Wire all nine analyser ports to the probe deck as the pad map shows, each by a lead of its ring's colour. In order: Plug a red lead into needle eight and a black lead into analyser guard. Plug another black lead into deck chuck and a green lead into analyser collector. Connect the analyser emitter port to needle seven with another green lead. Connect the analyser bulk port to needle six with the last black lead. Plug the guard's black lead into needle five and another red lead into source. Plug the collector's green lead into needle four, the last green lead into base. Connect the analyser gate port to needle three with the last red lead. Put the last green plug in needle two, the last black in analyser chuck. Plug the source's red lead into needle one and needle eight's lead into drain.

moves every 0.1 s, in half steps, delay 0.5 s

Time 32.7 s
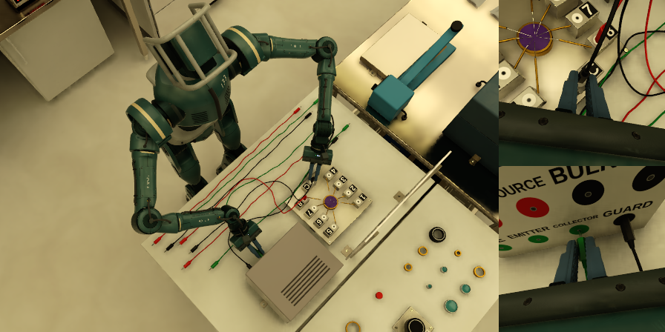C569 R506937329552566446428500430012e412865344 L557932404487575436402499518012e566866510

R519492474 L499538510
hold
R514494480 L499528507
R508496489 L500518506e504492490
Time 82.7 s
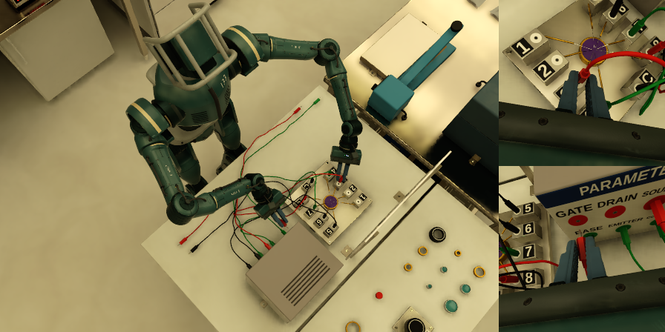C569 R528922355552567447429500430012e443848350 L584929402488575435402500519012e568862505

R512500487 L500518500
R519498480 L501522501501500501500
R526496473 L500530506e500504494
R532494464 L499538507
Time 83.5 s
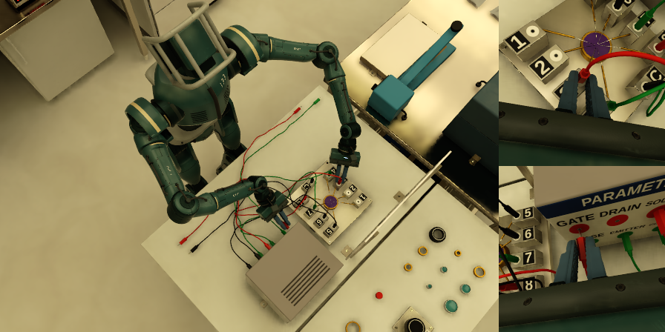C569 R530922353551568448429500430012e444848350 L584934402488575435402500518012e567865503

R514498483 L499524507
R508500491 L499512504
R503502497 L499502501
R500504500 L500496500
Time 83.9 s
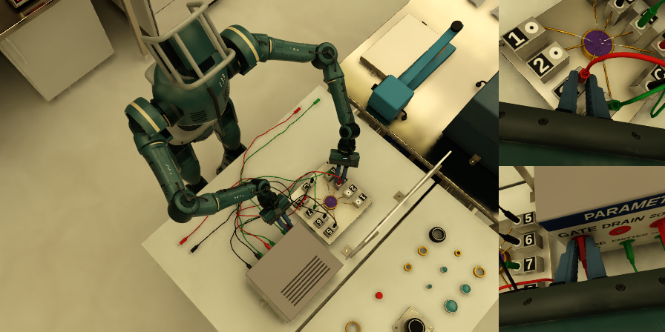C569 R532921350551568448429500430012e445848351 L584936402488573433402501518012e567866503

hold
R500502500
hold
hold
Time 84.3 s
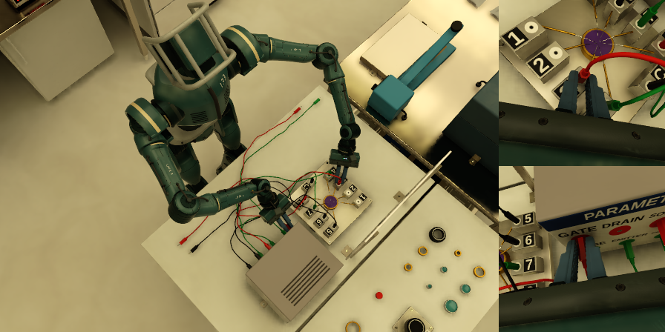C569 R532921350551568447428500430012e445848350 L584936402488574434402500518012e567866503

R501502499500500500510 L501498501500500500510
R503502497500500500508 L501500501500500500508
R501502501 L500500503
R499500504 L499498501
R496498504 L499494501
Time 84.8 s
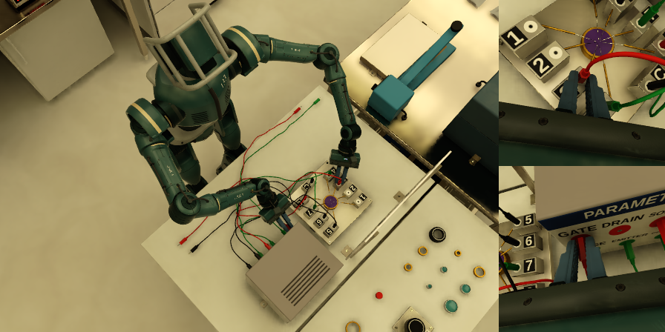C569 R532921350552566446428500430012e444849350 L584936402487576436402499519012e567865502

R496494501 L501494504
R494488503 L502490510
R487480507 L502482521501500499500
R468470511500504500500 L499472544506502497500
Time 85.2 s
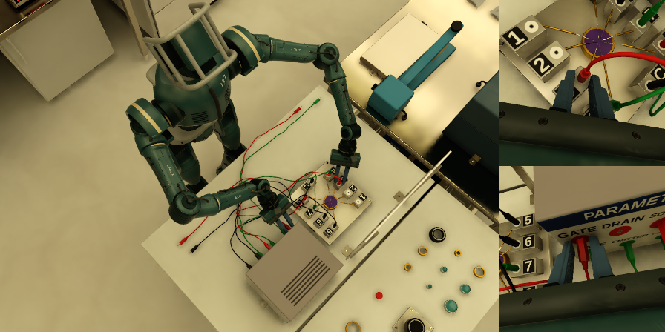C569 R533922350552566446428500430022e445849350 L584935402487576436402499519020e567865502

R445462508500510500500 L494464567511504494500
R417468503500528500500 L489464592527510487500
R395478496500546500500e474486489 L485470611543514478500e497444552
R391490492500554500500 L482480611552518475500e495450540
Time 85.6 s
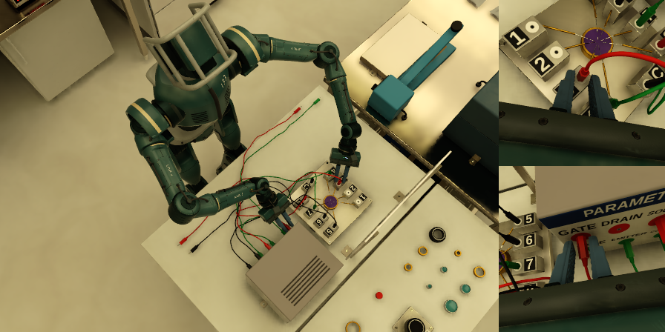C569 R532920351552566446428500430020e444848350 L584934403487576436402499519020e567864504

R392500488499558501500 L482486608555518472500e495464528
R396510487500562503500 L482494605556518471500e498470517
R401514485501562501500 L482498602556518471500e497480509
R404518485500562500500 L481500601557518472500
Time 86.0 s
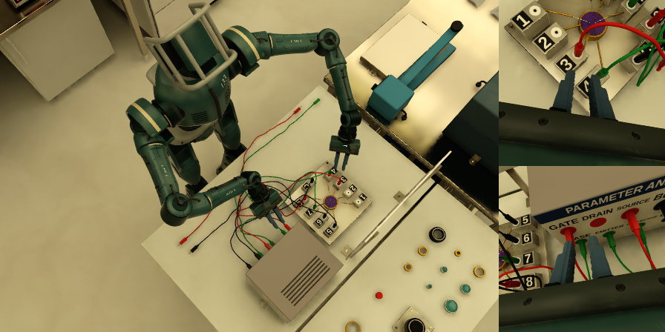C569 R520913352547566442422500438020e438844347 L583927416490582444403503522020e567857515

R405522484500562500500 L481504598557518472500
R405524484501562501500e489506497 L479508599557518472500
R405526484501560501500e491484497 L479512599556518471500
R403532482499560501500e479494493 L477516605556518471500
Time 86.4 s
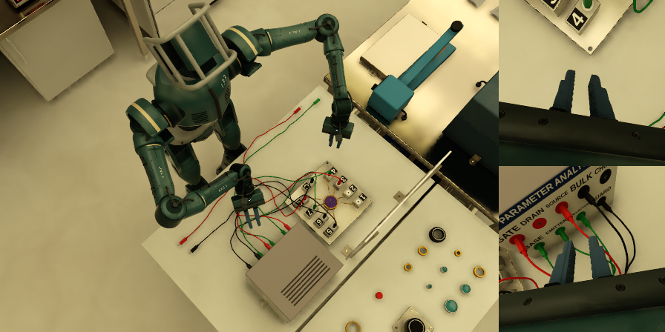C569 R498913350520566428403500474020e434845346 L579923439503598479408511537020e566848522

R402540481500560500500 L474522608557516472500
R401548479501554501500 L474528608552514475500
R406554482501544501500 L475536604543514478500e501526490
R425556486500526500500 L478544590527508487500e499520507
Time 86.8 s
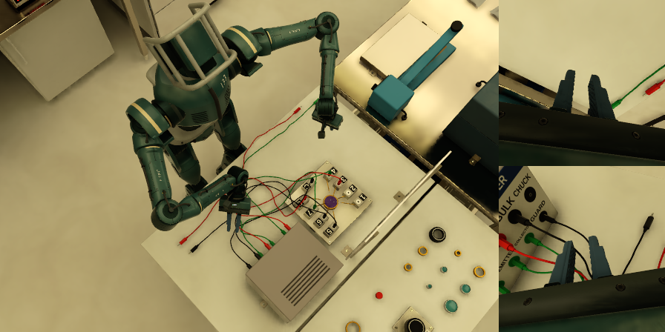C569 R477917347486567427402501519020e430849345 L575923461524596517416511554020e566846522

R446554490 L483548570e491524524
R470542494 L490544543e491524524
R489528497 L495532520e493522510
R496516499 L499516504e497512500
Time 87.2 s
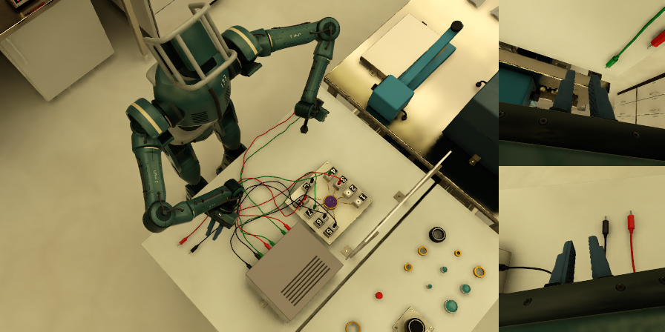C569 R456925343457567440419500558020e423852343 L570927483546575547425504567020e567850520

L500506500
hold
hold
R500500497 L501500501500502500500
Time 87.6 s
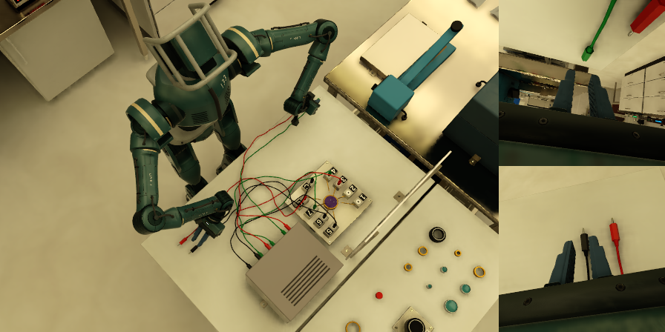C569 R444936340450567445426500567020e415857343 L566936498552567554428500570020e565855523

R497502494500502500500 L506502506
R491506489500504500500 L510506510500502500500
R488512486500506500500 L514510514500504500500
R487520485500508500500 L514518514500504500500e490512519
R488528486500508500500 L513526512500504500500
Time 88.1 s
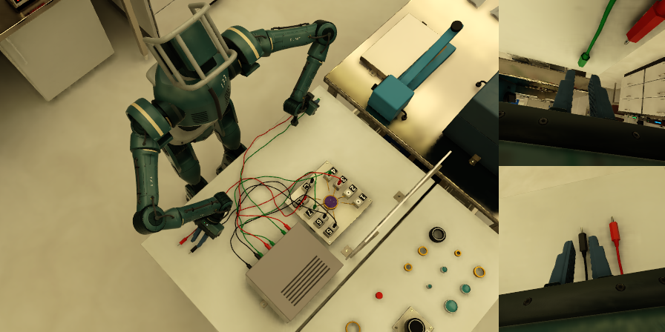C569 R443938340450567445426500567020e415858343 L566939499552567554428500569020e565856523

R494528492 L510528510
R498526496 L506524506
R499518499 L501518501
R499512499 L500512500
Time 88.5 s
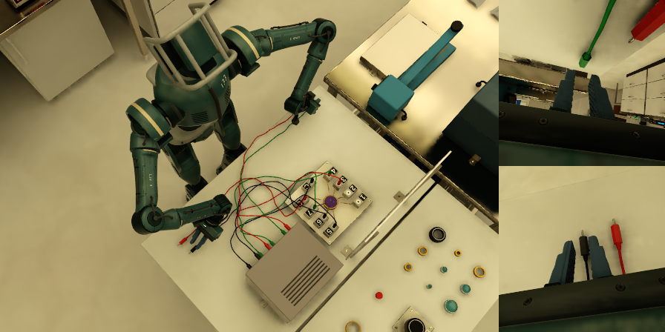C569 R442939338449567446427500569020e414858343 L568940501553567552430500571020e564856525

hold
hold
hold
R501500501501500501480 L500502500500500500480
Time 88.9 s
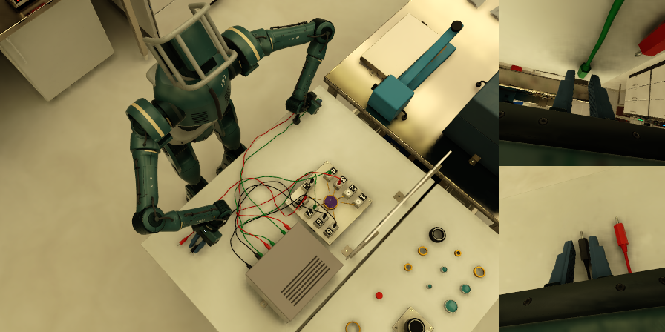C569 R440945336447567448430500571020e414861343 L570945503554567552431500572020e563859526

hold
R500500500500500500500
hold
hold
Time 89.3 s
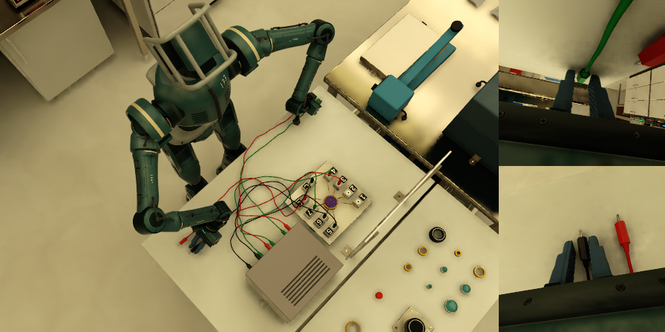C569 R440947336447567448430500571020e415862344 L570946503554567552431500572020e564859526

hold
R500496500 L501496496
R501488501 L500484494
R501472501500498500500 L497462486499500501500
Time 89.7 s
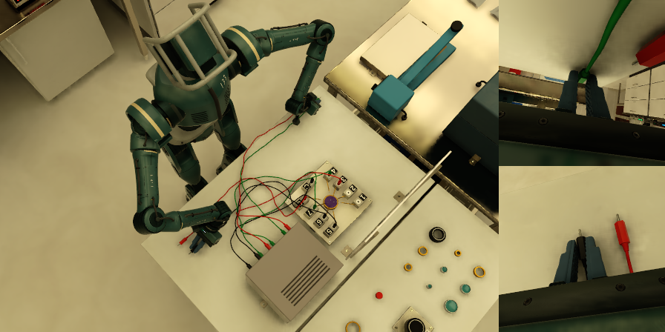C569 R440947336447567448430500571012e415862344 L570946503554566552431500572012e564860526

R503454500500494500500 L492440473497500503500
R508440500500482500500 L496426452489496506500
R514430500500466500500e479450493 L503422431475492512500
R520426500500452500500 L510426412465488519500
R524430498499448501500 L514436402458486523500
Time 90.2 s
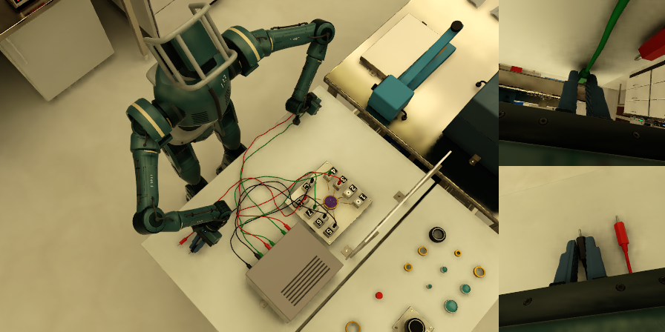C569 R440945336447567448430500571012e414861344 L570944502554567551431500572012e564859526

R531438497499448501500 L518448392452484526500
R538444495500448500500 L522456385448482528500
R544454492500448500500 L524466382445482528500
R548462491500446500500e455490507 L526472381444482529500e508486486
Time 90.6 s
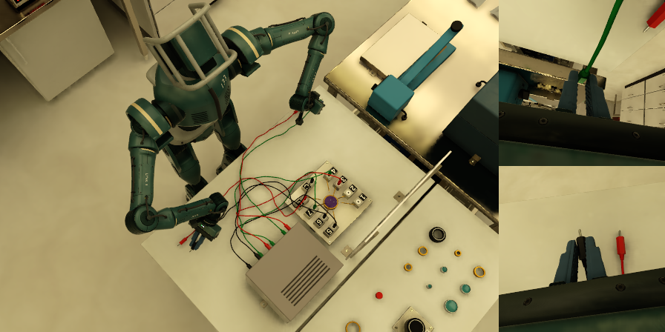C569 R442931336458567439418500557012e410854342 L570929490547577544428504569012e563853530

R554472490500446500500e446510507 L527480382444482529500
R558480486499448499500e446516507 L529484381444482529500
R562488482499446499500e453510508 L530492379444482529500
R563496480500448500500e463502506 L531498378445482528500
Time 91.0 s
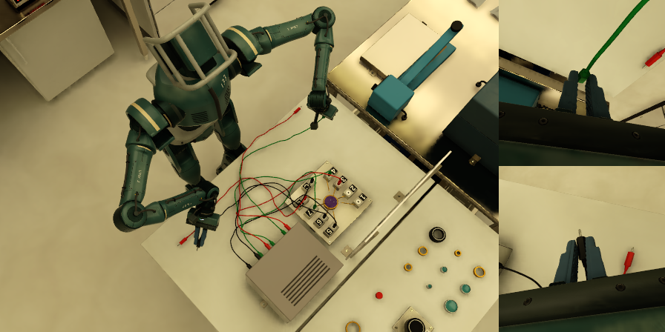C569 R450918335484567428402500522012e403844342 L574918467526595519418511556012e563848530

R565502479501448499500 L533504376448482528500
R569510477501446499500e480506506 L533512376451482528500
R572518472499448499500e487512502 L533522379458484523500
R571524466499450499500 L532532383465488519500
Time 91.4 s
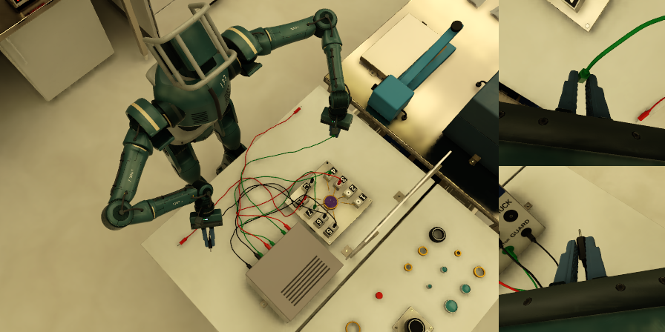C569 R461913333513567427402500483012e394844344 L580914441504598481409512539012e565847526

R567528465501464499500 L528542399476492510500
R554528466503482500500 L522554419490496504500
R540522472 L514554445
R525514480 L505546472e492522456
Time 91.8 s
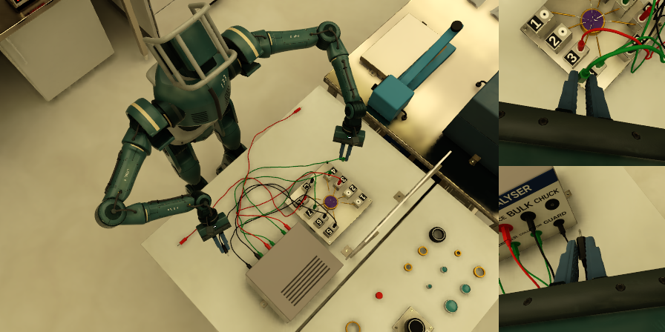C569 R475914328539567437416499446012e388845345 L587915415490584446403504524012e568852516

R511508488 L500530492e495510482
L500516500e497504494
R500502500 L499506501500500500500
hold
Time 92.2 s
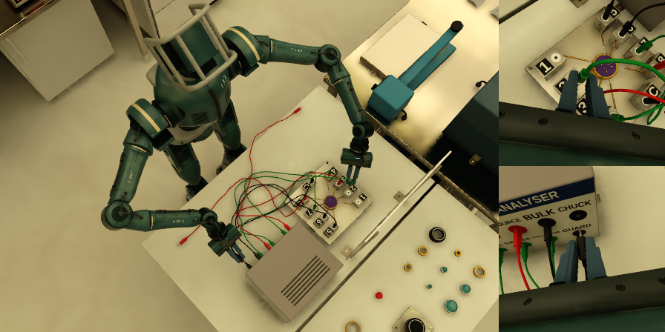C569 R488919321552567447429500430012e392846344 L592923395487574434402500519012e568862498

R500500500
hold
hold
hold
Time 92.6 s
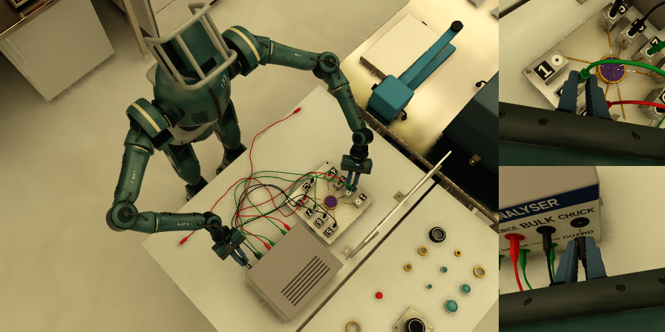C569 R490921319552567447429500430012e396847343 L593928392488575435402500519012e567865492

L499502501
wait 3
R501500496499500499500 L501504499503500500500
R503502494 L503510497506500500500
R504502493 L500512497
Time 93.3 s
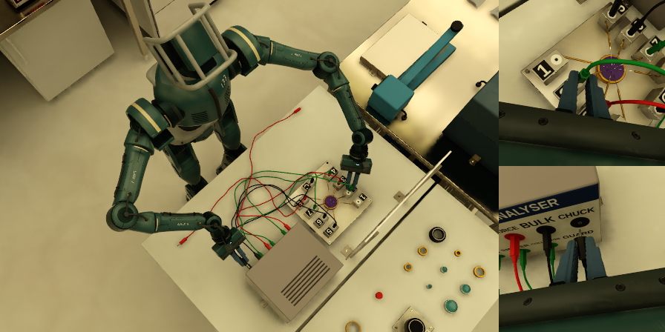C569 R491921319552567447429500430012e396847343 L592929393487575435402500519012e567866493

R506502494 L501512499
R508500494 L500514500
R511500491 L500516500
R512500487 L500516500
R512498487 L500516500
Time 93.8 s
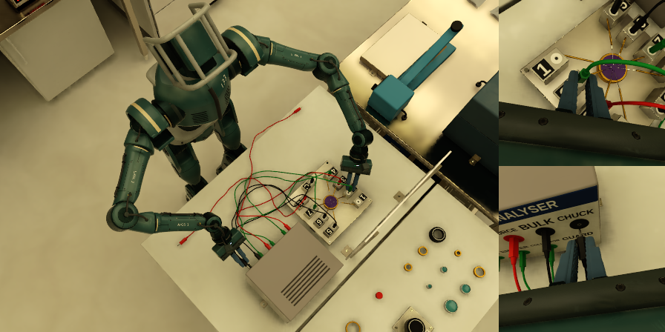C569 R491921318552567447429500430012e397847343 L593930392487576436402499519012e567866491

R515496484499500499500 L499524504
R521494478 L499534507
R522492474 L499540510
R526490470 L497546511
